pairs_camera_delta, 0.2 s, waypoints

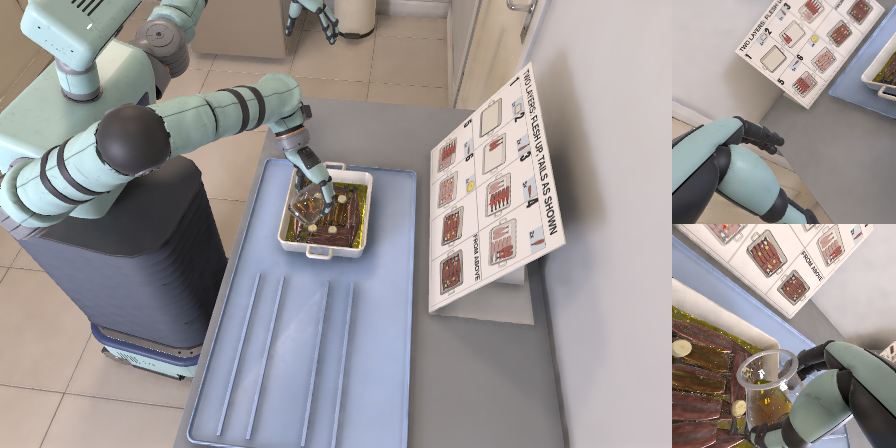R -47 -47 935, -14 71 69, 73 54 -41, 53, tips 13 8 105, 18 73 105, 4 74 105. L -55 -408 1042, 0 59 81, -96 -21 16, 81, tips 13 10 103, 18 -89 104, 3 -90 105. Base. Camera 827, 0 -59 -81

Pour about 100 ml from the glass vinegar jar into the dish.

R: position x=-1 y=-1 z=-4 rotation rx=+6.5 ry=+4.8 rz=-3.5 grip=-15 thumb thumb_x=+0 thumb_y=+22 thumb_z=-3 index index_x=+0 index_y=-14 index_z=-1 middle middle_x=+0 middle_y=-8 middle_z=-1 | L: position x=+0 y=+0 z=+0 | base forward=+0 left=+0 turn_left=+0.0
